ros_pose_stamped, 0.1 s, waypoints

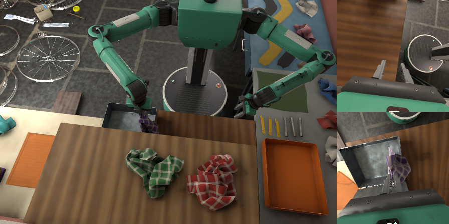R 643 -279 239, 1 0 -100, 1 100 0, 7. L 525 212 144, 0 -43 -90, -100 0 0, 41. Base. Camera 1162 -67 1277, -46 -7 -88, -13 99 -1
right_pose: {position: {x: 0.6432, y: -0.2794, z: 0.2393}, orientation: {x: 0.007, y: 1.000, z: 0.000, w: 0.003}}
right_gripper: {position: 0.0065}
left_pose: {position: {x: 0.5251, y: 0.2116, z: 0.1441}, orientation: {x: 0.690, y: -0.690, z: 0.157, w: 0.155}}
left_gripper: {position: 0.0408}
base: {forward: 0.0000, left: 0.0000, turn_left: 0.000}

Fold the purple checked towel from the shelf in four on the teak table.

right_pose: {position: {x: 0.6435, y: -0.2810, z: 0.2240}, orientation: {x: 0.008, y: 1.000, z: 0.000, w: 0.004}}
left_pose: {position: {x: 0.5248, y: 0.2123, z: 0.1437}, orientation: {x: 0.690, y: -0.690, z: 0.157, w: 0.155}}
base: {forward: -0.0001, left: -0.0001, turn_left: 0.000}
